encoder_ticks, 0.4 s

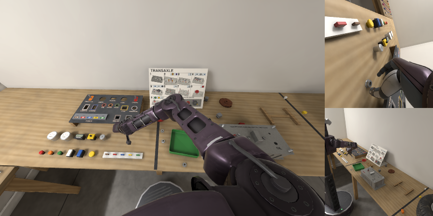R joints 71 6 -119 75 21 -33 42, 533 100 41, 42 -17 -89, 37 93 0, 20, tips 12 16 105, 13 62 105, 5 36 62, -8 34 55, -18 33 50. Torso joints 805. Base. Head -20 50. Camera 124 -28 672, 60 -22 -77, -34 -94 0
2859,2113,699,2898,2287,1669,2531,20,12,16,105,13,62,105,5,36,62,-8,34,55,-18,33,50,805,0,0,2048,1820,2617

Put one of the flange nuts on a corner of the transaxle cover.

2820,2092,697,2804,2278,1729,2516,20,13,17,104,13,62,106,5,37,62,-8,34,55,-18,33,50,805,0,0,2048,1821,2617
